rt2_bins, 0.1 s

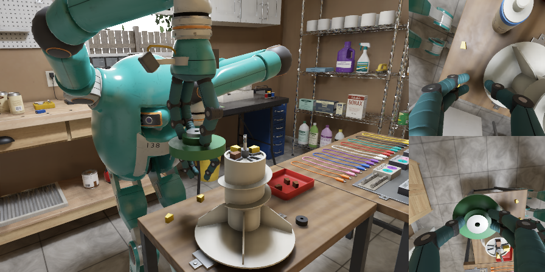R 625 -167 333, -1 0 -100, -100 0 1, 39, tips 0 -29 145, 12 27 146, -12 29 146. L 401 -19 136, 0 1 -100, 91 41 0, 27, tips 0 22 146, 12 -21 146, -12 -22 146. Base. Camera 993 -393 459, -80 53 -29, 56 83 -3

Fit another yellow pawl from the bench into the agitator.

0 128 128 128 128 128 128 207 128 128 128 128 128 128 128 128 128 126 107 126 128 128 138 201 128 128 128 128 128 128 128 128 128 128 128 128
